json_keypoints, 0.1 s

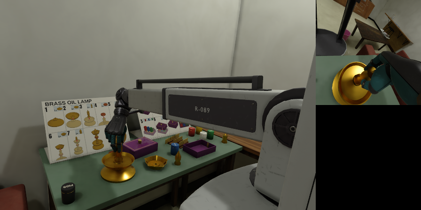R 651 132 122, 1 -1 -100, -77 64 -1, 25, tips 15 25 122, 24 64 123, 6 65 123, -8 29 64, -17 31 57. Base. Camera -84 381 493, 84 -49 -22, -49 -87 6
{"arm": {"points": [650.4, 132.5, 241.9, 668.5, 117.5, 122.1, 634.2, 146.2, 121.7], "thumb": [15.0, 24.9, 122.2], "index": [24.0, 64.2, 123.0], "middle": [5.9, 65.1, 123.0], "ring": [-8.1, 28.7, 64.1], "little": [-17.2, 31.0, 56.7]}, "base": [0.0, 0.0, 0.000]}

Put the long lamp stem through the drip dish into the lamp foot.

{"arm": {"points": [651.2, 131.6, 240.7, 662.8, 121.8, 120.7, 639.8, 141.0, 120.7], "thumb": [16.4, 40.0, 118.1], "index": [22.6, 55.7, 121.0], "middle": [5.8, 58.0, 119.7], "ring": [-8.1, 29.1, 63.0], "little": [-16.5, 31.0, 57.4]}, "base": [0.1, -0.1, 0.000]}
